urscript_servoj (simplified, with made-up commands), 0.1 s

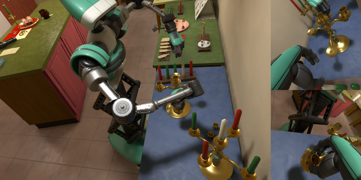R joints 64 46 -67 81 106 -101 -110, 428 -213 201, 1 2 -100, -81 59 0, 26, tips 14 26 125, 24 67 126, 6 68 125, -10 40 66, -21 39 60. L joints 103 74 -108 124 96 -46 -14, 398 166 274, 0 1 -100, -50 87 1, 42, tips 16 -18 124, 23 -75 125, 6 -75 125, -10 -40 66, -21 -39 60. Torso joints 343. Base. Camera 503 -861 1022, -29 65 -70, 96 20 -22
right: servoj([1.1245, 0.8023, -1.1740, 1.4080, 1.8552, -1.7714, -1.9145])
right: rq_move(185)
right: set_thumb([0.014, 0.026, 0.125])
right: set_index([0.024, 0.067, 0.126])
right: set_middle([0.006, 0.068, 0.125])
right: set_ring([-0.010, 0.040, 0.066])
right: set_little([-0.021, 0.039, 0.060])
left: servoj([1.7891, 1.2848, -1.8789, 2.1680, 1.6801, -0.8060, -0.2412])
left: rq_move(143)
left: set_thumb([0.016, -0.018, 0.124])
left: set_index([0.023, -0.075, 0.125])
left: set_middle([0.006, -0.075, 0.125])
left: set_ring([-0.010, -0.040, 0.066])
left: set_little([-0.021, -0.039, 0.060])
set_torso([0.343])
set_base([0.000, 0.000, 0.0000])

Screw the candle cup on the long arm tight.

right: servoj([1.0376, 0.9265, -1.1006, 1.5257, 1.9025, -1.5503, -1.6129])
right: rq_move(231)
right: set_thumb([0.016, 0.040, 0.121])
right: set_index([0.023, 0.062, 0.124])
right: set_middle([0.006, 0.062, 0.123])
right: set_ring([-0.010, 0.040, 0.063])
right: set_little([-0.020, 0.039, 0.057])
left: servoj([1.7902, 1.2872, -1.8789, 2.1723, 1.6775, -0.8067, -0.2384])
left: set_index([0.023, -0.076, 0.125])
left: set_ring([-0.010, -0.041, 0.065])
set_base([0.000, 0.000, -0.0001])
